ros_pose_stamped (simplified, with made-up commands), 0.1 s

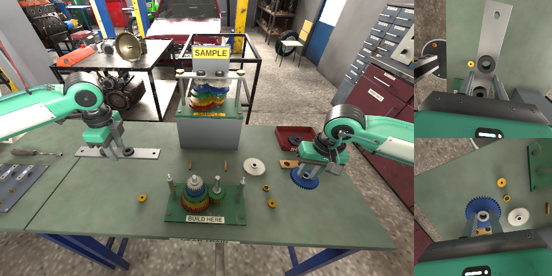R 440 -334 151, 1 0 -100, 23 97 0, 28. L 505 269 208, 0 0 -100, 100 -7 0, 39. Base. Camera 138 -3 602, 73 -2 -68, -3 -100 0
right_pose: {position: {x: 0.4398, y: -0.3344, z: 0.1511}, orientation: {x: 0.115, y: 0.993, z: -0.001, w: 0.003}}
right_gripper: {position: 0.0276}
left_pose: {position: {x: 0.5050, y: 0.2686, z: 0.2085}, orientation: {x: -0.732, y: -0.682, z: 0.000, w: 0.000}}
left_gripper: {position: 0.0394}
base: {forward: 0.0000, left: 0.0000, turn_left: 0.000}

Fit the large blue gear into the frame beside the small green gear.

right_pose: {position: {x: 0.4376, y: -0.2853, z: 0.1747}, orientation: {x: 0.100, y: 0.995, z: -0.001, w: 0.003}}
right_gripper: {position: 0.0000}
left_pose: {position: {x: 0.5048, y: 0.2684, z: 0.2092}, orientation: {x: -0.732, y: -0.682, z: 0.000, w: 0.000}}
left_gripper: {position: 0.0297}
